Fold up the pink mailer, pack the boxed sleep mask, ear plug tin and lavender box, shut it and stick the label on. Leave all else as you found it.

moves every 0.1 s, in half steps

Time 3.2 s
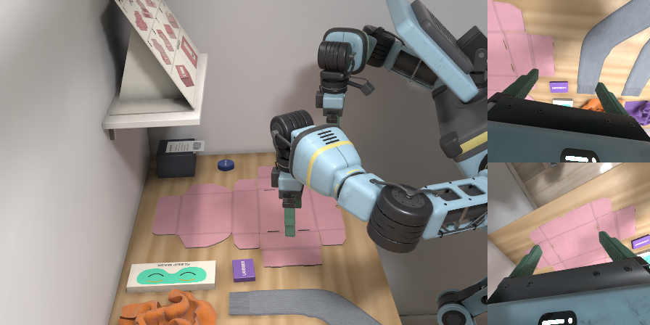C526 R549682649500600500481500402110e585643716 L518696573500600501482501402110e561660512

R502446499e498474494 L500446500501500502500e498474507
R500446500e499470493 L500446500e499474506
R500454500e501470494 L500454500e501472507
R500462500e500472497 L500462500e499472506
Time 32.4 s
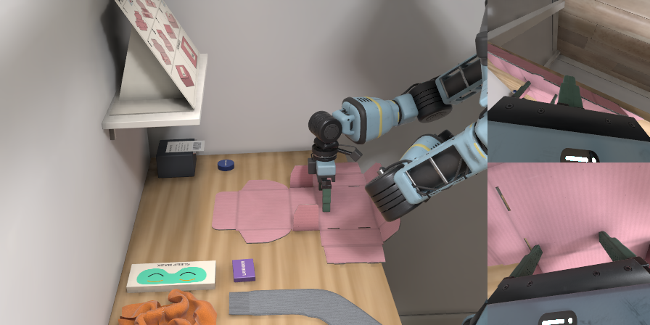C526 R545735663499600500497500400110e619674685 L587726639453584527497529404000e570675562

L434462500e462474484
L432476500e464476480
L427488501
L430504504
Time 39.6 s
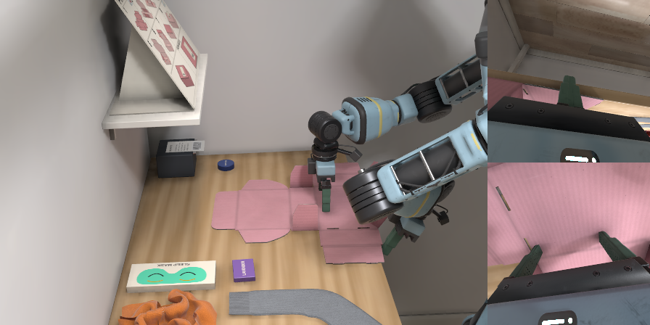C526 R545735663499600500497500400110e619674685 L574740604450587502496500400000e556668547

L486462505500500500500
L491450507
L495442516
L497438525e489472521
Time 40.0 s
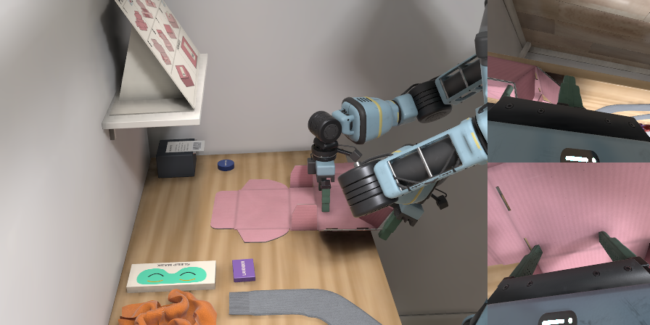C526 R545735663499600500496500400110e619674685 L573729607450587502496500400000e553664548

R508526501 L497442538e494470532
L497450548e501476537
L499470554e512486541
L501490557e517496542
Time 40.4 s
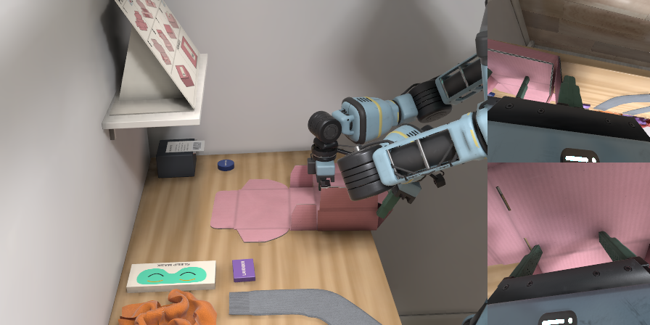C526 R545735663499600500496500400110e619674685 L573720617450587502496500400000e554659555

L503500553e519500538
L503502543e516500531
L500500526
hold
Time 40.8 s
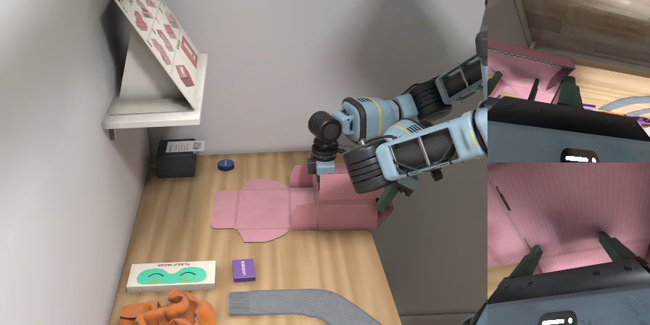C526 R545735663499600500496500400110e619674685 L574721624450587501496499400000e557659562

hold
hold
L492502476501502502540
L486504445500502500540
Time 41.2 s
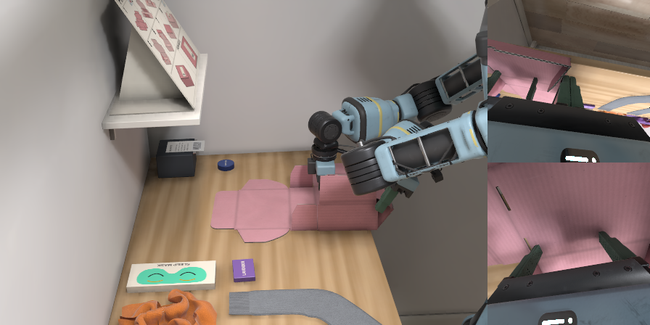C526 R545735663499600500496500400110e619674685 L573721620450586502496500400007e556659560

L485508425496508498540
L489506420490516497540e465488441
L494504421486524498540e467478447
R508520501 L501502426483530498540e472478454
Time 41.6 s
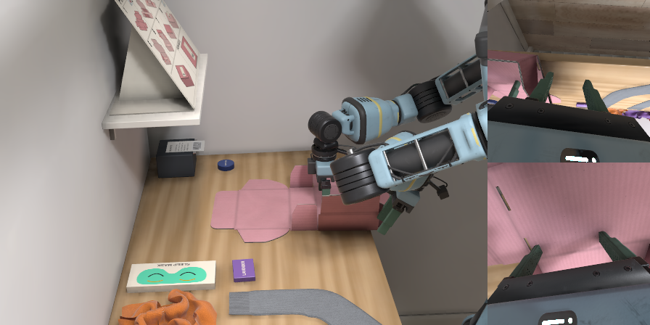C526 R545735663499600500496500400110e619674685 L572721605451587502484494401058e549657547

R508494504 L505498441482532496540e479476466
R509460508 L504498456480532497536
R499420516500500500500 L504496476482532499500
R493410521500502497500 L508498491482532499500
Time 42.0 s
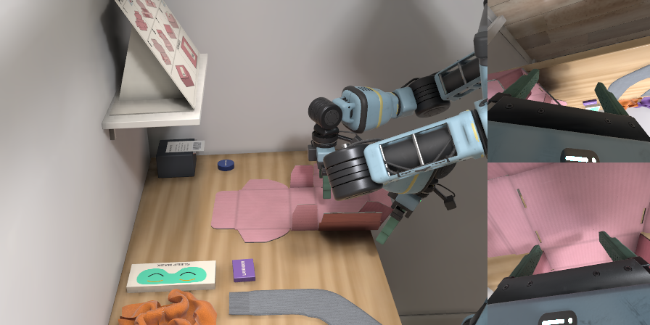C526 R545723665500600500497500400110e619672688 L573721595453588502458480412108e545652542

R473430536498500491500 L508498501482532499500
R452454552499500488500 L506498508484532499500
R445472560499500486500 L505500509484530499500e498478524
R446480557500500487500 L505498506484528499500e498476524
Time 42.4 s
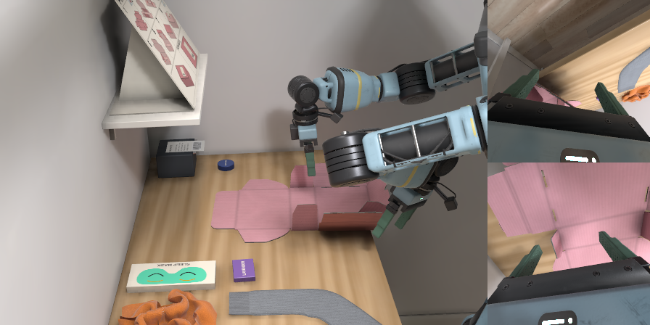C526 R537713675508600499496500400110e609662687 L574720596454589502440471425108e545648547

R452496550500500490500 L508498507484528499500
R464520538499500493500 L508498507484530499500
R477540526501500494500 L507498509483532498500
R490548510 L507496509483532498500
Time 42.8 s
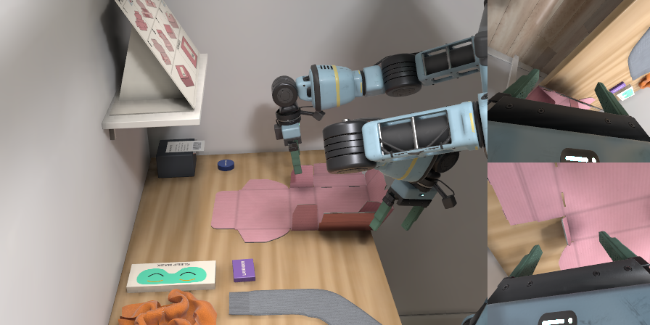C526 R528717684514599499496499400110e597652678 L576719598455589502423463448108e544643551

R500540503 L506496508484530499500
R501522502 L506498505487526500500
R500506500 L504500505492518499500
hold
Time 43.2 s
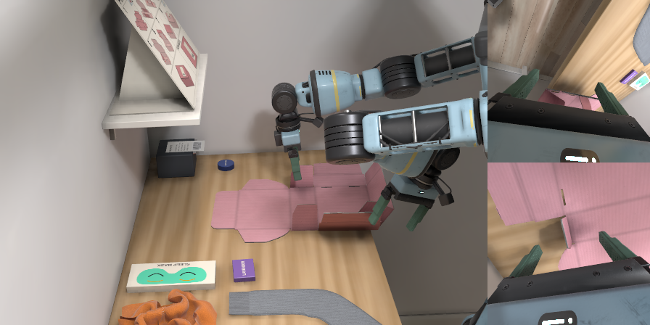C526 R528721684514599499496500400110e596653675 L577718599456590502416459465108e545640555

hold
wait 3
L502500499
R500502500500500500460
R503504500500502500460
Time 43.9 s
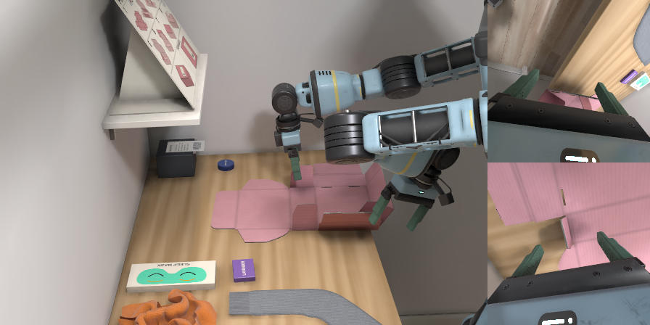C526 R528721684514599499496500400096e596653675 L577718599456590502416460465108e545640555

R503504500500502500460
R503504500500502500460
R500502500500500500460
R500502500500500500460
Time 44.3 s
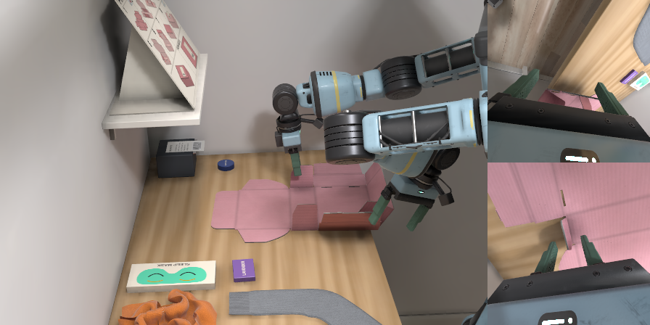C526 R528722684514599499495500400039e596653675 L577718599456590502416460465108e545640555

R500502500500500500460
R500502500499500498469
R502500499500500500500
R504496499500500510500
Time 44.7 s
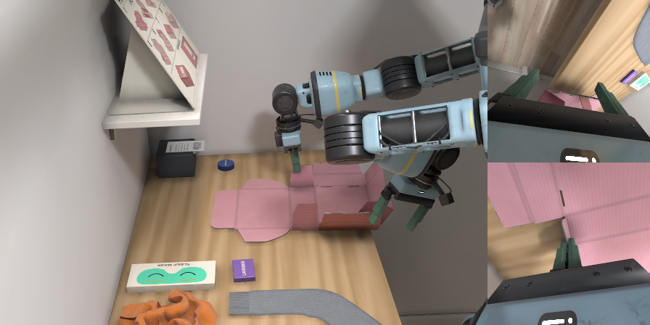C526 R528721683513599499495500400002e596653675 L577718599456590502416460464108e545640555

R510496500501500517500
R513494500501500524500 L501500502
R516494498500500530500
R520494500501500534500e583538562
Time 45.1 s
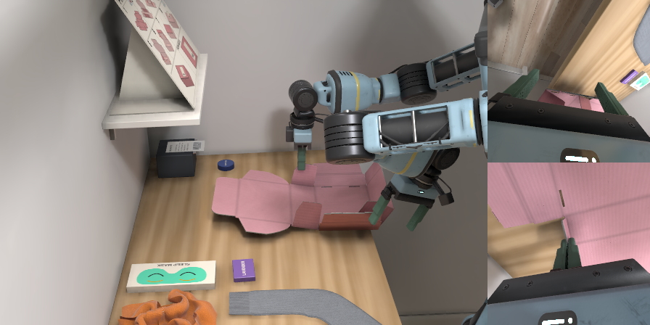C526 R532720684493600500495500400002e610663688 L577718599456590502416460465108e545640555

R522496498503500536500e586532555
R522498498501500537500
R522502498501498537500
R522504498502500539500
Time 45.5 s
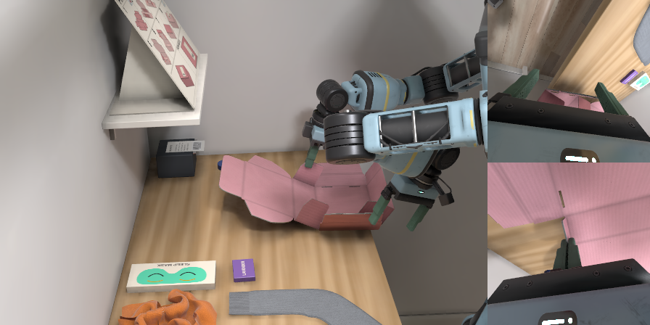C526 R536718684466594502495500400002e628669698 L577718599456590502416460465108e545640555

R523508497503500536500
R523512497501500534500
R523516497501500534500
R526520498500498530500
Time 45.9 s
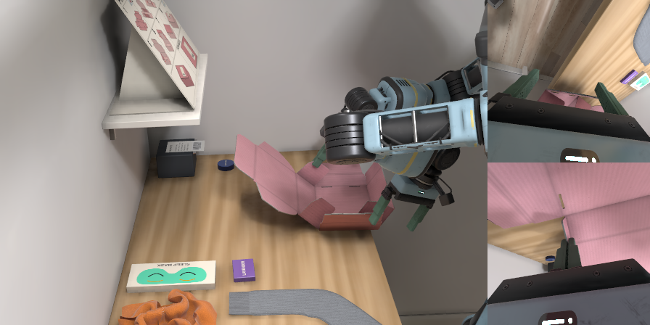C526 R541717683440580503495500400002e646673703 L577718599456590502416460465108e545640555

R529526498500498520500
R536532497501500507500
R545542496498500491500
R549550498497500480500
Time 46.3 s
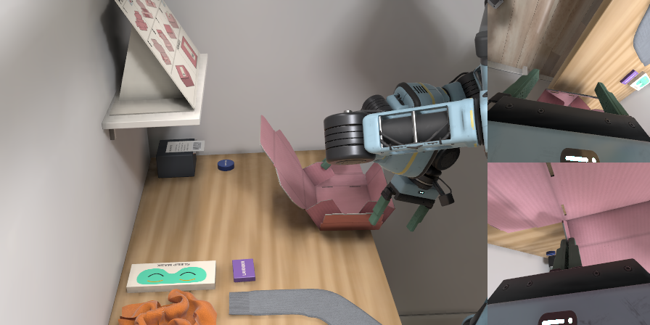C526 R547719683433574503495500400003e657675704 L577718599456590502416460464108e545640555

R543554497498498474500
R533554497498500474500
R526552498498500474500
R519544498498498478500
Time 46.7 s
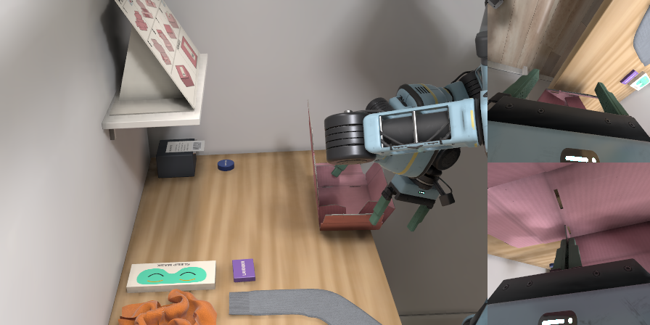C526 R554725683443582503495500400003e659674705 L577718599456590502416460465108e545640555

R509532498
R503524500500500490500
hold
hold
hold
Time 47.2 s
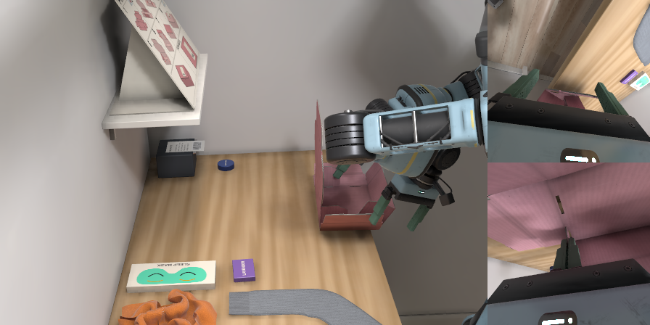C526 R555726683444583503495500400002e658674705 L577718599456590502416460464108e545640555

L502500526e508496524
L505500552498502501500
L505502572
L500502576
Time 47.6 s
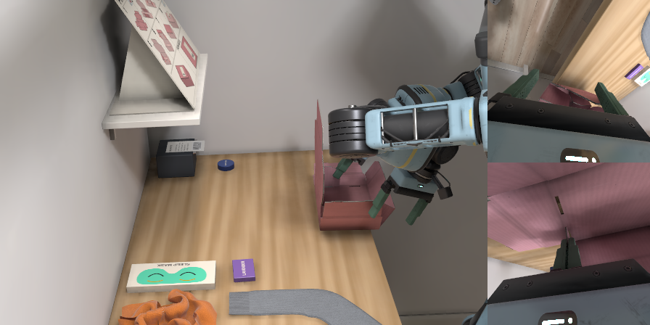C526 R555726683445583503495500400002e658674705 L578718608455589502416459465108e548640562

L494498570
L487494561
L469492542500500497500
L454492523e490480490
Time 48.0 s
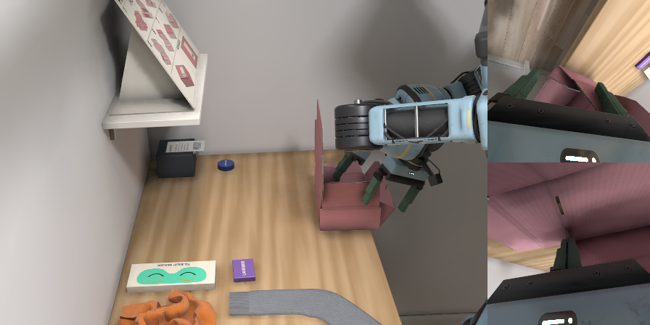C526 R555726683445583503495500400002e658674705 L576717621456590502416459465108e551640567

L445492514e485478484
L448490515500500497500e486482485
L464488523
L479486534502500496500
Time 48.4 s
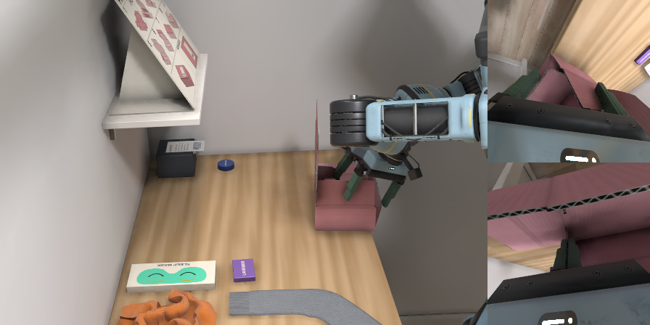C526 R555726683445583503495500400002e658674705 L565715624458591501415461465108e548636565

L493496543
L500510548
L502520552
L504524550
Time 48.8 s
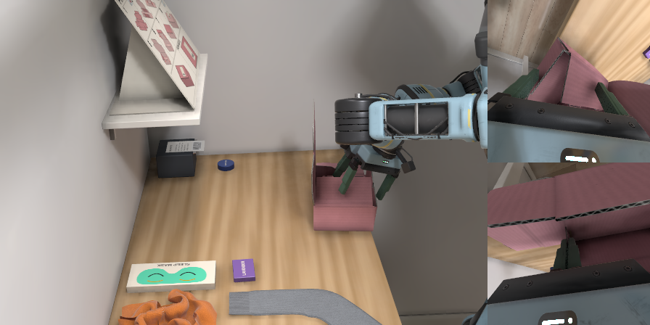C526 R555726683445584503495501400002e658674705 L564715634459591502415462464109e552638570

L505530542499500496500
L503530533500500490500
L499528518501500479500
L498526504501500469500
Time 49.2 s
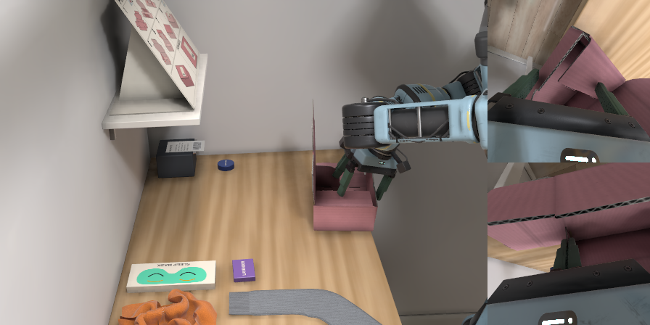C526 R555726683446584503495500400002e657674705 L564721640466594501412469463108e556642573

L498526491501498462500e483516468
L498526484499498460500
L498522481499498466500
L500520480498500471500
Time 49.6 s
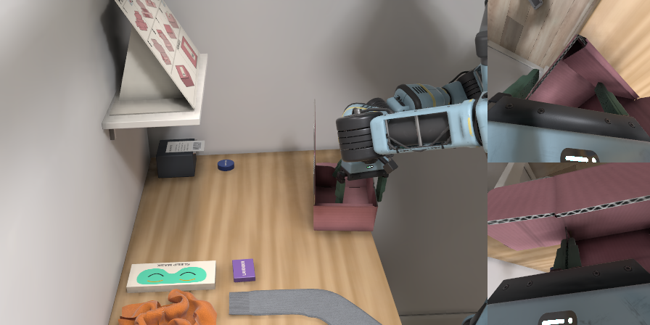C526 R555726683446584503495500400002e657674705 L564724638489599500408490462108e553646567

L502516486500500480500
hold
hold
hold
